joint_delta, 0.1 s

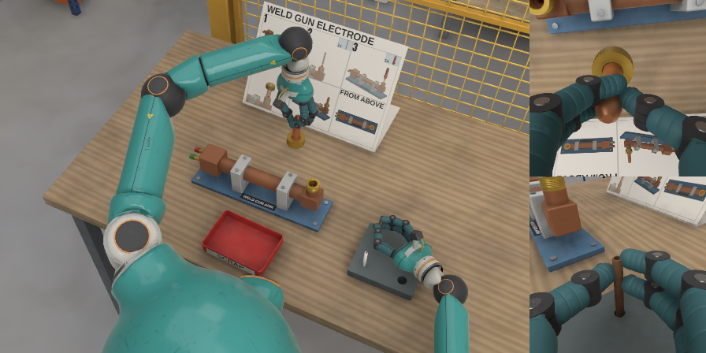R joints 41 37 -25 93 106 -43 28, 539 -29 76, 30 94 -18, 95 -31 -1, 3, tips 0 -10 145, 12 10 146, -12 10 146. L joints 109 62 -77 73 -76 99 132, 561 259 230, -1 0 -100, -10 100 0, 2, tips 0 9 144, 12 -2 143, -12 -19 148. Torso joints 462. Base. Camera -257 -397 1356, 45 42 -79, 65 -76 -3

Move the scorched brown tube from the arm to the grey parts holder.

R496495501493502498489497t500513494i500491496m500491496 L501500500500500501500498t500486493i500493503m500528486
